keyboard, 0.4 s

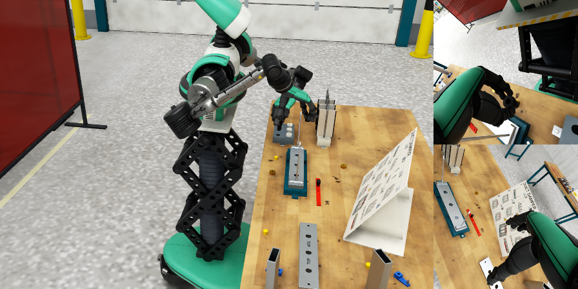R 244 630 1304, -2 100 0, 90 2 43, 96, tips 15 -12 123, 21 106 124, 4 106 125, -13 107 122, -28 104 102. L 273 854 1751, -1 100 0, 77 1 64, 18, tips 15 -29 124, 24 -62 126, 6 -63 125, -10 -43 56, -22 -42 51. Base. Camera 1012, 0 49 87, 100 0 0

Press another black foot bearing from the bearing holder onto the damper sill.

L> x15 B 1 -82 -0.3
